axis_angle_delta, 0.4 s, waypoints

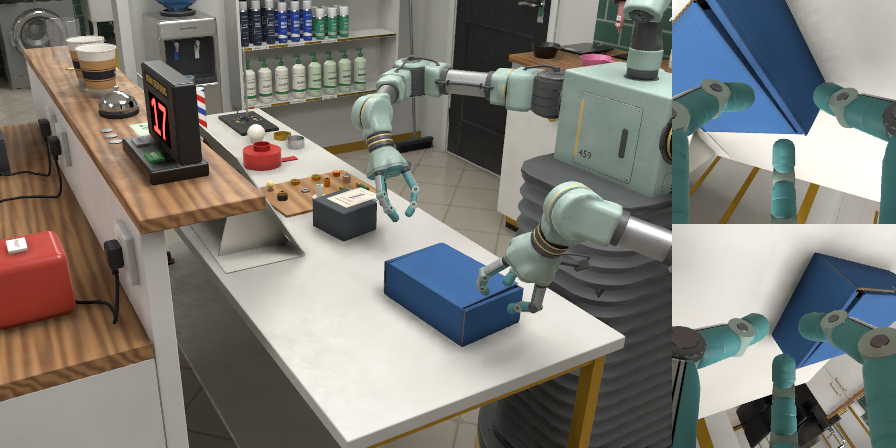R 465 -219 892, 5 60 -80, 2 80 60, 26, tips 0 -20 147, 18 10 147, -20 11 146. L 490 162 893, 5 -52 -85, -9 85 -52, 46, tips 0 31 146, 27 -16 146, -27 -16 146. Base. Camera 1263 981 1531, -43 -80 -42, -88 47 0

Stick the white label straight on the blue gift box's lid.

right position: -4.2 -10.0 2.8; rotation: 0.88 -0.07 -0.48 19.7; gripper: 2.1; thumb: 0.0 0.1 -0.1; index: 0.0 0.0 0.0; middle: 0.2 -0.1 0.0
left position: 2.1 -1.6 1.5; rotation: -0.99 -0.10 0.00 12.3; gripper: 4.8; thumb: 0.0 0.1 0.1; index: 0.1 0.0 0.1; middle: -0.1 0.0 0.1
base: 0.0 0.0 0.0
